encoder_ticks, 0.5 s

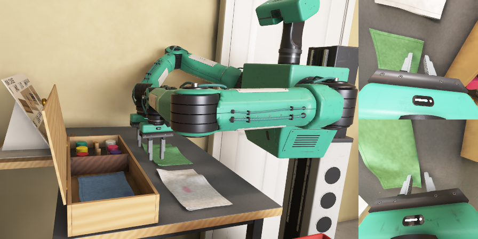R joints 114 44 -126 114 100 -67 144, 518 -221 22, -3 -1 -100, 99 15 -3, 33. L joints 88 12 -93 101 89 -87 8, 492 -57 24, -3 -1 -100, 99 16 -3, 31. Torso joints 558. Base. Camera 632 881 351, -22 -96 -20, -98 21 6
3342,2545,618,3348,3186,1281,3691,33,3051,2186,991,3193,3061,1063,2134,31,558,0,0,2048

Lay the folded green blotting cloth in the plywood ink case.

3339,2544,618,3347,3182,1284,3691,33,3048,2187,989,3192,3058,1066,2133,31,558,0,0,2048
